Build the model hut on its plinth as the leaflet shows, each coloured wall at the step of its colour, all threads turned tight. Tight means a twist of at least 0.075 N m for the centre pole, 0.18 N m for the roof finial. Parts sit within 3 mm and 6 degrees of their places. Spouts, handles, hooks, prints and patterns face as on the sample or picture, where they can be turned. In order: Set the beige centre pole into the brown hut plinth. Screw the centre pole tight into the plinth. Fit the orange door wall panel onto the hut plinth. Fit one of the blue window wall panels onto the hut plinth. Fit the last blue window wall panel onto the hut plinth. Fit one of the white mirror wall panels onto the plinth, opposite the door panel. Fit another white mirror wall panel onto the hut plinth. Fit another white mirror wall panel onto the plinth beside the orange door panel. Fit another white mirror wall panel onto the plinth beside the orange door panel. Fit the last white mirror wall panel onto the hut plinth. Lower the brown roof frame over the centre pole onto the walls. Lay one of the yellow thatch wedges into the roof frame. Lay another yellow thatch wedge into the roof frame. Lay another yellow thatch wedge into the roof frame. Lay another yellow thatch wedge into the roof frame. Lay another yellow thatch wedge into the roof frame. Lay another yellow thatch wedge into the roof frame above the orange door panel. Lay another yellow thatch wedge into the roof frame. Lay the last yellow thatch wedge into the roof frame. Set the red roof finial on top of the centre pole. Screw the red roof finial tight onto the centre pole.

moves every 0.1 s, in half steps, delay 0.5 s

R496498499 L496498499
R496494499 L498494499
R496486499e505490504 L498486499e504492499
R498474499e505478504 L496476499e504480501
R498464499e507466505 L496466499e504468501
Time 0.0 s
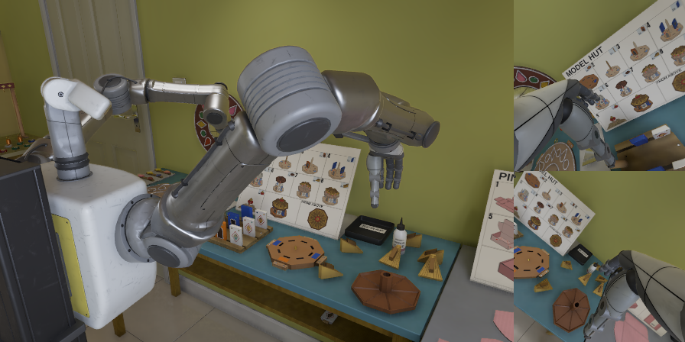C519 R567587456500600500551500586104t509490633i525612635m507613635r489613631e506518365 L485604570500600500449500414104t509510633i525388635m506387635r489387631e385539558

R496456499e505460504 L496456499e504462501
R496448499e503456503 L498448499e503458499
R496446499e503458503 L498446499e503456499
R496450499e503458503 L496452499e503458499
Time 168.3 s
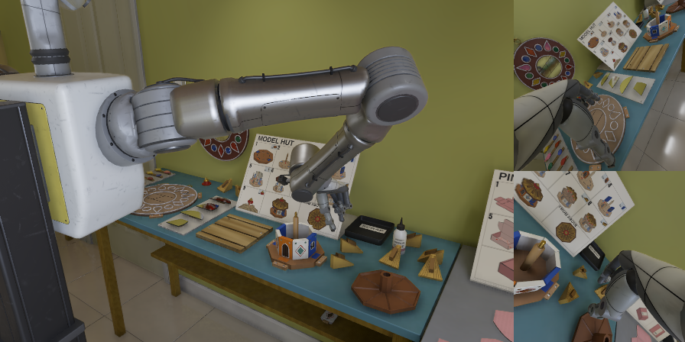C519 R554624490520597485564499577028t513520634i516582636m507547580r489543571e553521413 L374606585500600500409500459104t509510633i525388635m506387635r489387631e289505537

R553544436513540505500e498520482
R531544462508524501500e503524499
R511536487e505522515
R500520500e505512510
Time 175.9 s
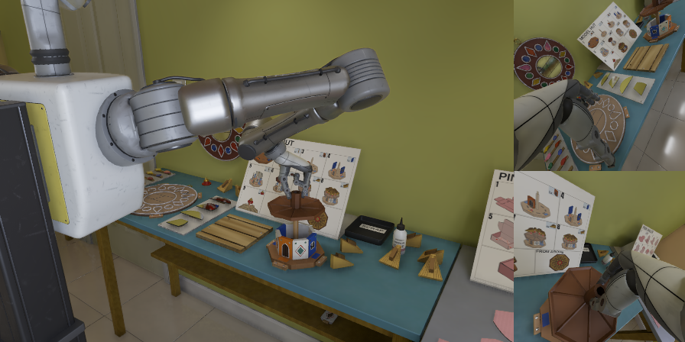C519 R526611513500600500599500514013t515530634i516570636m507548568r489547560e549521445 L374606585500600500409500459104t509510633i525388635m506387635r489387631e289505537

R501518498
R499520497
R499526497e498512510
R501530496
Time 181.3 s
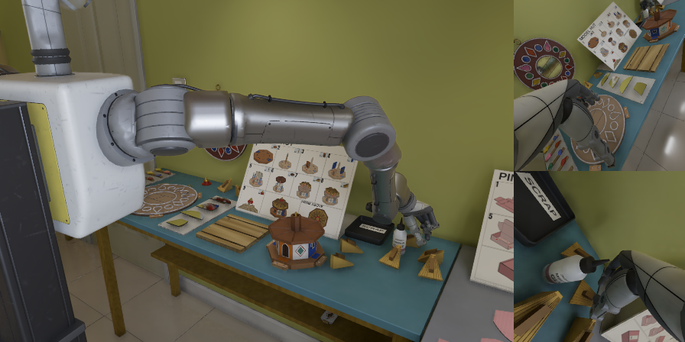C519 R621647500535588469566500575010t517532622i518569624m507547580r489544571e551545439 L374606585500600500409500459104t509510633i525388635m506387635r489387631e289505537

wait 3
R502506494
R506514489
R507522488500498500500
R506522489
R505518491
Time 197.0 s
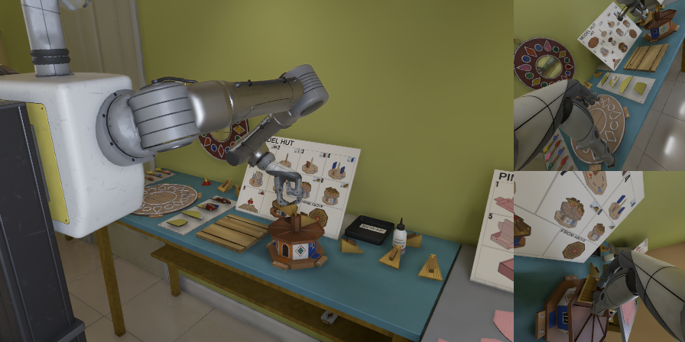C519 R524628530508588453599497512000t518539622i520561624m507548568r489547560e526531484 L373606585500600500409500459104t509510633i525388635m506387635r489387631e289505537

R501514492
R501506496
R501502496
hold
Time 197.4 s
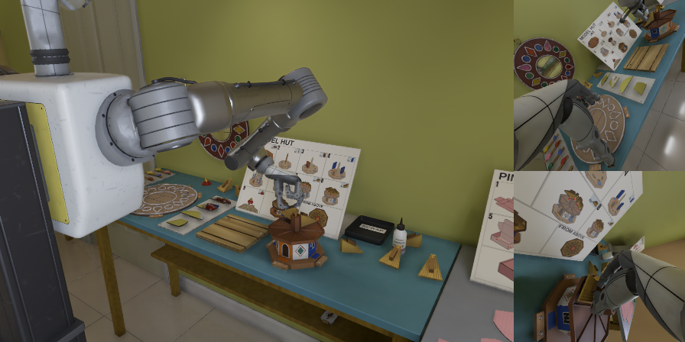C519 R524630528510587452599494510000t518539622i520561624m507548568r489547560e525533484 L373606585500600500409500459104t509510633i525388635m506387635r489387631e289505537

hold
Rt500504499i500496498
Rt500500501i500499500
Rt500499500i500501500
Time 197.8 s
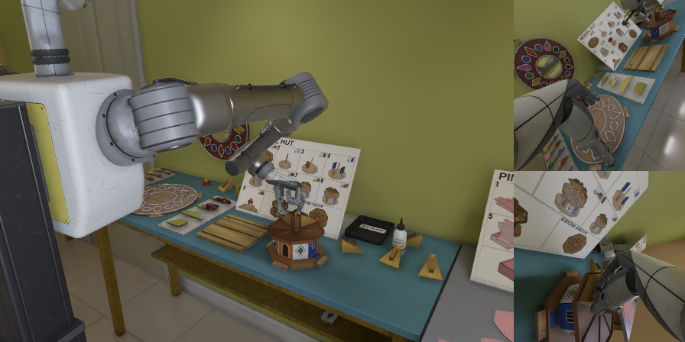C519 R524633526510587452599494510000t518539622i520561624m507548568r489547560e526536484 L373606585500600500409500459104t509510633i525388635m506387635r489387631e289505537

hold
Rt500499499i500501500
Ri500502500
Rt499495500i499506500m500500501r500500501
Rt499494500i499509500m500499506r500498505
Rt499496501i498508501m500499508r500497507
Ri499503501m500499507r500498507
Rt500500501m500500506r500499507
Rt500502499i500497499r500500504
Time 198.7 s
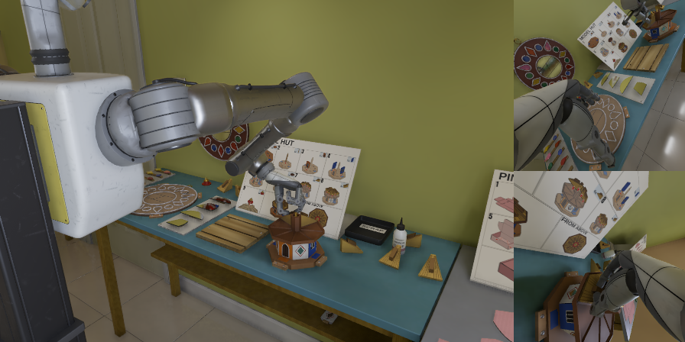C519 R524634526510587452599494510002t517536621i520562623m507548568r489547560e526536484 L373606585500600500409500459104t509510633i525388635m506387635r489387631e289505537

R499490502t500506499i501493498m500501499r500500499
R498474510t500506498m500500496r500500497
R509460510506488500500t500498501i500502501m500500501r500500501e506464494
R528456499514470503500
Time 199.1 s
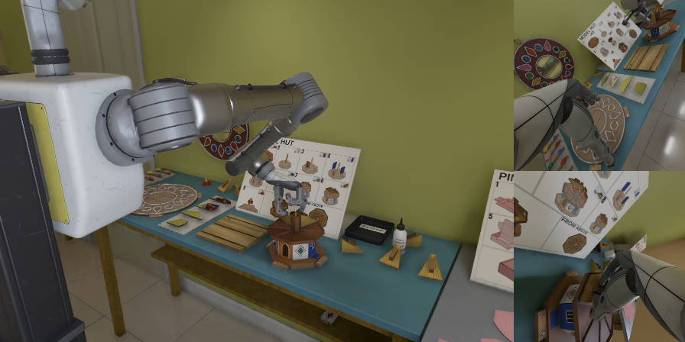C519 R524634526510587452599494510010t517532622i518571624m507546577r489544568e526536484 L373606585500600500409500459104t509510633i525388635m506387635r489387631e289505537

R545460487521454507500
R559468477526442511500
R565480472526436516500
R565492472525434520500e572480360
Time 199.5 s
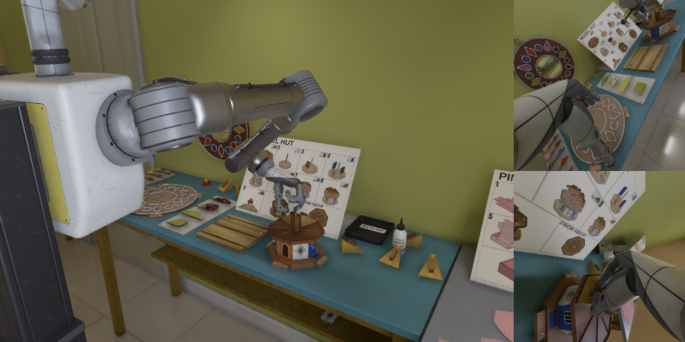C519 R524631527510587452599494510003t517536621i519565622m507547577r489544569e526534484 L374606585500600500409500459104t509510633i525388635m506387635r489387631e289505537

R566508475522432521500e559494360
R566526475522432523500e548512362
R570542476518432526500
R573554475515432529500
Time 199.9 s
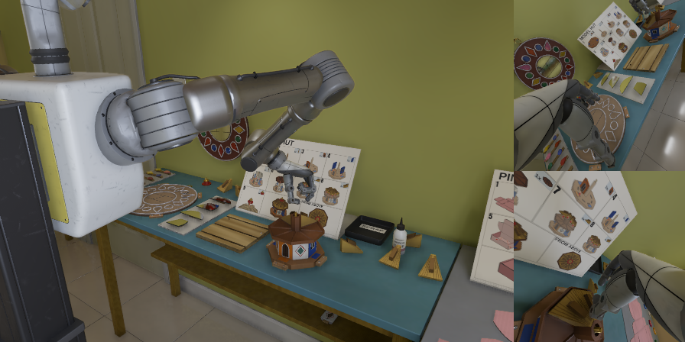C519 R535623526519594473589495544009t517532622i518569624m507547580r489544571e537523470 L373606585500600500409500459104t509510633i525388635m506387635r489387631e289505537

R573560475511434529500
R575562474508434531500
R571558479504436531500
R566552481501442528500
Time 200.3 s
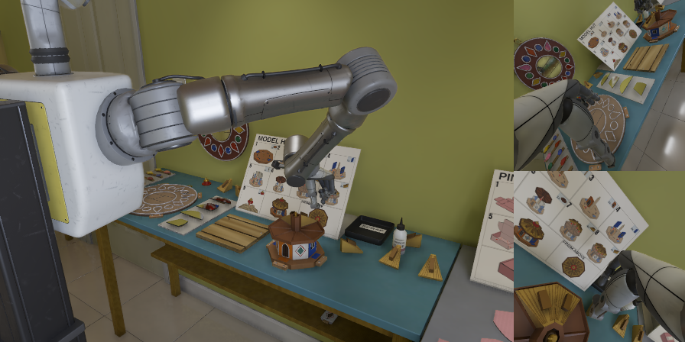C519 R548626523511599495558497581010t517532622i518569624m507547580r489544571e550521441 L373606585500600500409500459104t509510633i525388635m506387635r489387631e289504537

R555540488500452523500
R538530490498464516500
R519516494498478510500
R506504496
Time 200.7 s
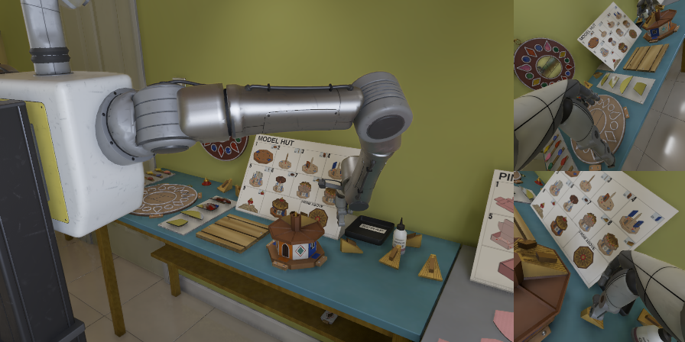C519 R561638520493600501518500598010t517532622i518569624m507547580r489544571e554532427 L374606585500600500409500459104t509510633i525388635m506387635r489387631e289504538

R499498497500498500500
hold
hold
hold
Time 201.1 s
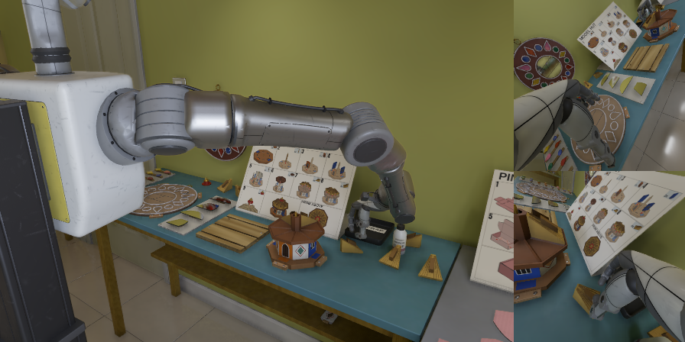C519 R572647517476597495482500598010t517532622i518569624m507547580r489544571e550547439 L374606585500600500409500459104t509510633i525388635m506387635r489387631e289504538

hold
R498496499
R498496499
hold
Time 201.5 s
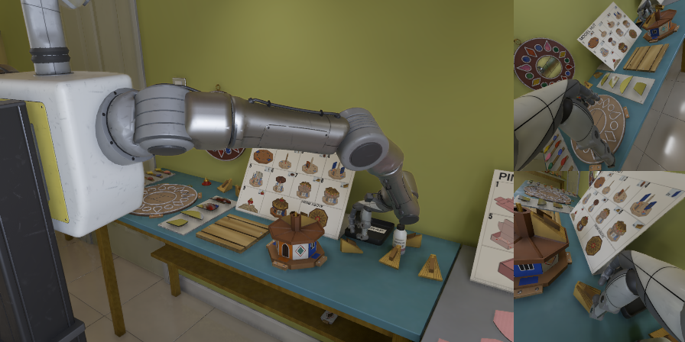C519 R573648516475597494478500597010t517532622i518569624m507547580r489544571e549550441 L374606585500600500409500459104t509510633i525388635m506387635r489387631e289504537

hold
R495508496
R491516495502500501500
R489522494
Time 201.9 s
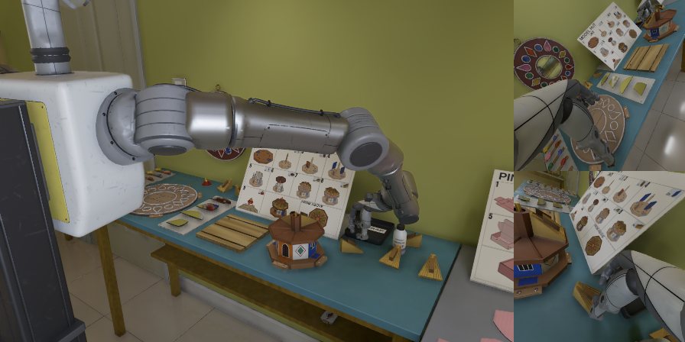C519 R573648517475597494478500597010t517532622i518569624m507547580r489544571e549550441 L374606585500600500409500459104t509510633i525388635m506387635r489387631e289504538

R491524495
R492520497
R494514498
hold
R497500497500500500500
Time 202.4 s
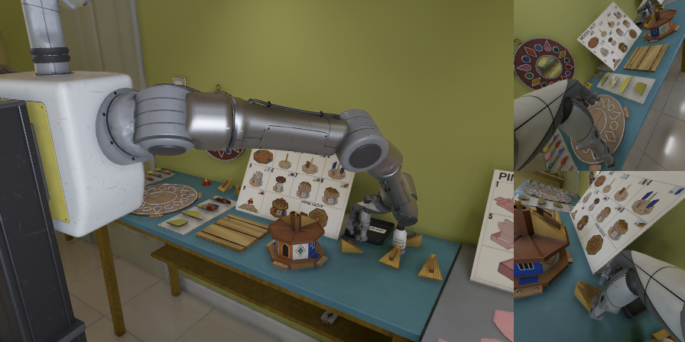C519 R572650516475597494478500597010t517532622i518569624m507547580r489544571e549551441 L374606585500600500409500459104t509510633i525388635m506387635r489387631e289504538

hold
Ri499500500
hold
Rt501502500i500499500
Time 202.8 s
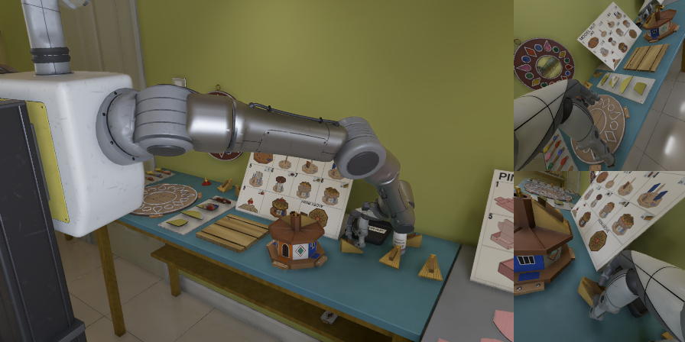C519 R571655516474596495478500597010t517532622i518569624m507547580r489544571e548555441 L374606585500600500409500459104t509510633i525388635m506387635r489387631e289504538

Rt501505500i501496501
Rt501505500
Rt501505500i500495500
Rt500500499i500494500
Rt500499500
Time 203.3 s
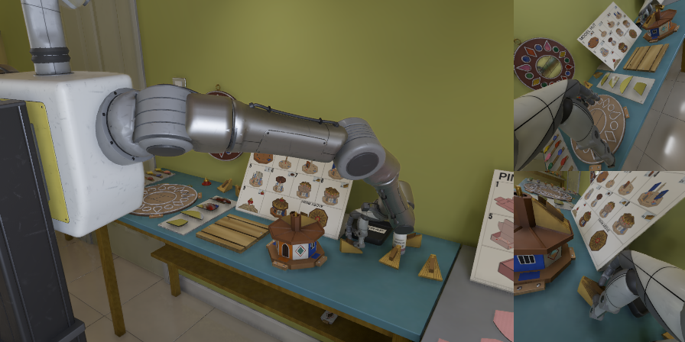C519 R571655516474596495478500597009t517532622i518569623m507547580r489544571e548555441 L374606585500600500409500459104t509510633i525388635m506387635r489387631e289504538

Rt500502499i500499499
Rt501507499i501498498m499500499r500500499
Rt501510497i501494496m500500496r500500497
Rt501508498
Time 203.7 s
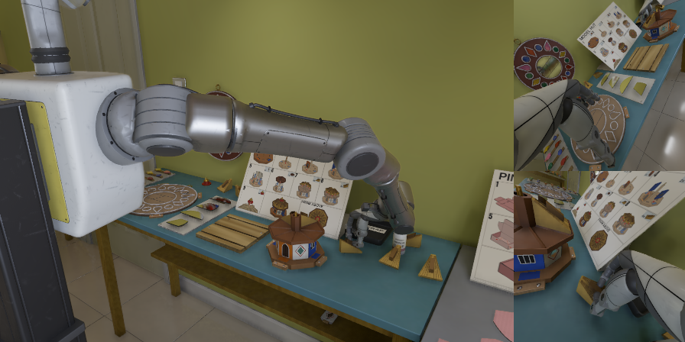C519 R571655516474596494478500597002t517537623i519565624m507547580r489544571e548555441 L374606585500600500409500459104t509510633i525388635m506387635r489387631e289504538

Rt500504499i500496498m500500497r500500497
Rt500503499i500497499m500500497r500500497
R499494497t500503499m500500497r500500497
R499482497t500503499m500500497r500500497
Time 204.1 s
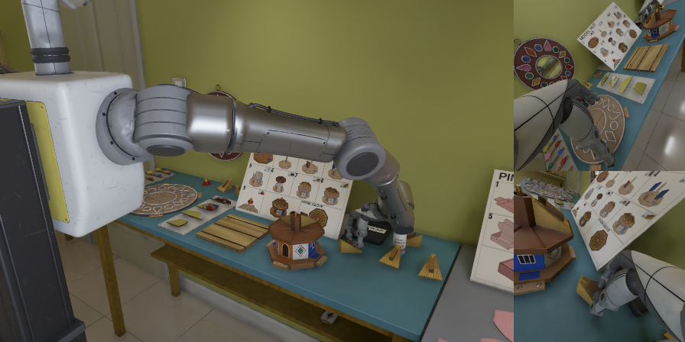C519 R571655516474596494478500597000t518539622i519562624m507547579r489544571e548555441 L374606585500600500409500459104t509510633i525388635m506387635r489387631e289504538

R496468499t500503499m500501498r500501498
R485452499500502500500
R473436499
R460420498500504500500t500504499i501496498r500501499
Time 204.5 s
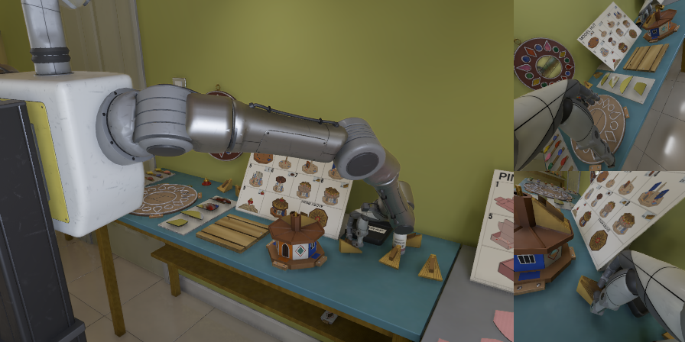C519 R571655516474596494478500597000t518539622i519563624m507547574r489544566e548555441 L374606585500600500409500459104t509510633i525388635m506387635r489387631e289504538

R452412498500504500500i501495498m500500499
R444410497500506500500t500505498i501494497m500500498r500501498
R437414497499506502500t500506498m500501497r500501498
R429422498499506502500t500507498i501493497r500501498
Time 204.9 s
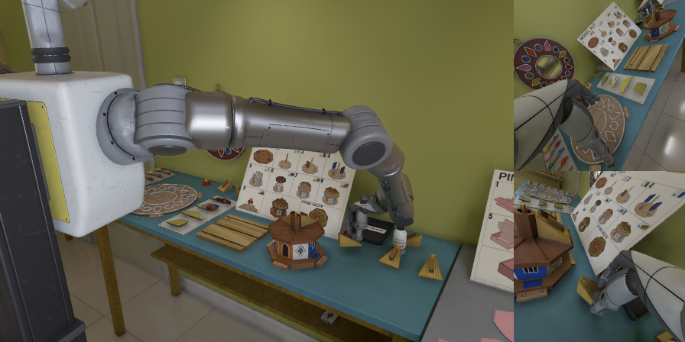C519 R569647516475597495479500598000t518539622i519563624m507548572r489545564e550549439 L374606585500600500409500459104t509510633i525388635m506387635r489387631e289504537

R426436499499506502500t501508497
R443482499499506502500t500508497i501492496m500500499
R467526499t501508497
R485542499t500507498i501493497
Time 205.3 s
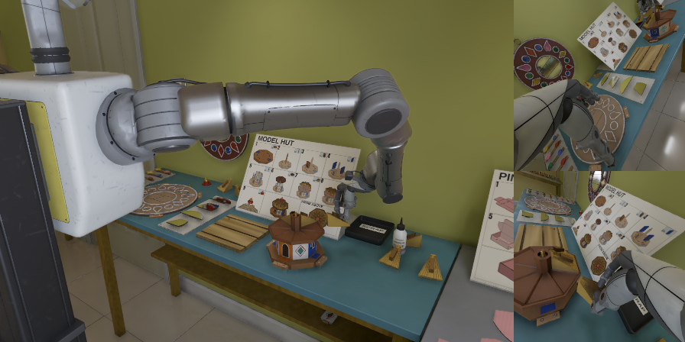C519 R558629516475597496482500598000t518539622i519562623m507548570r489546562e553530430 L374606585500600500409500459104t509510633i525388635m506387635r489387631e289504538

R496534499500500500500t500504499i501496499
R499518497t500503499m500500501r500500501
R499504497m500499502r500499501
Rm500499503r500499502
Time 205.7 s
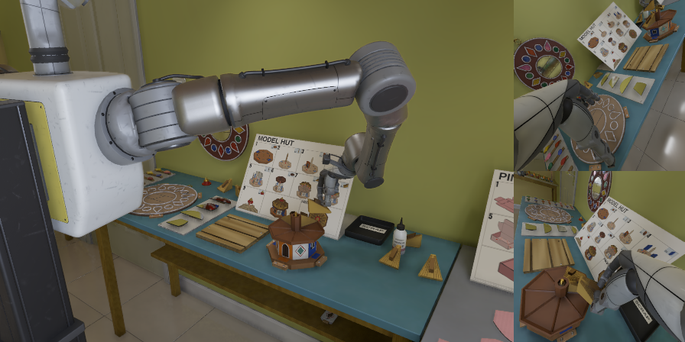C519 R546620516475597496487500599000t518540622i519562623m507549568r489547561e553519425 L373606585500600500409500459104t509510633i525388635m506387635r489387631e289504538

Rt500504499i500496498
hold
R499500497501502503500
R499500497501504504500
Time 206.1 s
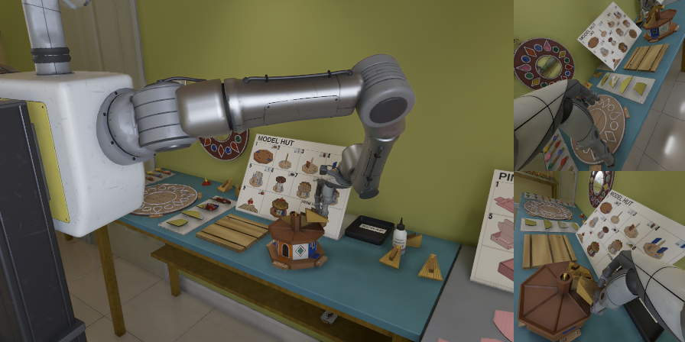C519 R544627516475597496487501599000t518539622i519562624m507549568r489546561e553524426 L374606585500600500409500459104t509510633i525388635m506387635r489387631e289504538

R499498496501506504500
R498498495501508504500
R496504494502508507500
R493508495
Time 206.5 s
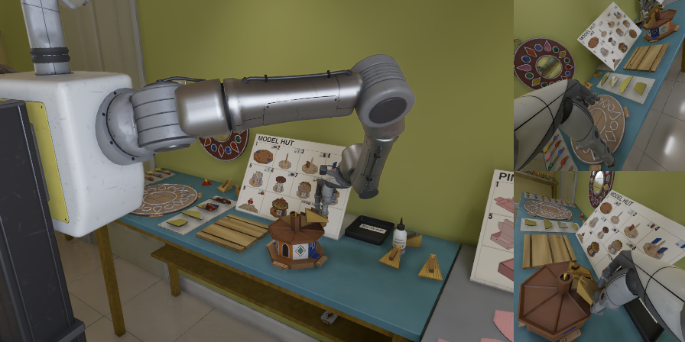C519 R544627516474597496487500599000t518539622i519562624m507548571r489546563e553524426 L374606585500600500409500459104t509510633i525388635m506387635r489387631e289504538

R487516495501502503500
R481522495
R484522496
R492516497
